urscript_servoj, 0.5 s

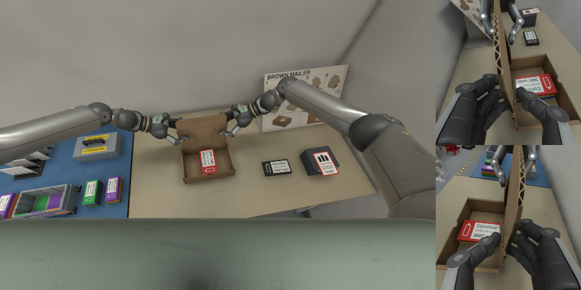R joints 59 28 -75 65 -58 28 100, 563 -9 188, -14 81 -57, 94 28 17, 5, tips 0 -19 144, 23 8 146, 0 4 147, -23 -1 145. L joints 58 56 -87 92 -30 24 122, 535 136 192, 13 -81 -57, -99 -5 -16, 6, tips 0 19 145, 23 -10 146, 0 -4 146, -23 1 146. Torso joints 903. Base. Head 0 60. Camera 122 2 813, 50 0 -87, 0 -100 0
servoj([1.0295, 0.4946, -1.3124, 1.1382, -1.0055, 0.4918, 1.7382]) # right
rq_move(244) # right
set_thumb([0.000, -0.019, 0.144]) # right
set_index([0.023, 0.008, 0.146]) # right
set_middle([0.000, 0.004, 0.147]) # right
set_ring([-0.023, -0.001, 0.145]) # right
servoj([1.0084, 0.9781, -1.5145, 1.6130, -0.5200, 0.4194, 2.1227]) # left
rq_move(243) # left
set_thumb([0.000, 0.019, 0.145]) # left
set_index([0.023, -0.010, 0.146]) # left
set_middle([0.000, -0.004, 0.146]) # left
set_ring([-0.023, 0.001, 0.146]) # left
set_torso([0.903])
set_base([0.000, 0.000, 0.0000])
set_head([0.0011, 1.0463])

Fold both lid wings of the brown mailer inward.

servoj([1.0418, 0.5368, -1.3191, 1.1225, -1.0346, 0.5362, 1.6957]) # right
rq_move(216) # right
set_thumb([0.000, -0.028, 0.144]) # right
set_index([0.023, 0.019, 0.145]) # right
set_middle([0.000, 0.015, 0.146]) # right
set_ring([-0.023, 0.011, 0.145]) # right
servoj([1.0000, 1.0346, -1.5106, 1.6134, -0.5306, 0.4651, 2.0879]) # left
rq_move(215) # left
set_thumb([0.000, 0.028, 0.145]) # left
set_index([0.023, -0.019, 0.145]) # left
set_middle([0.000, -0.015, 0.146]) # left
set_ring([-0.023, -0.011, 0.146]) # left
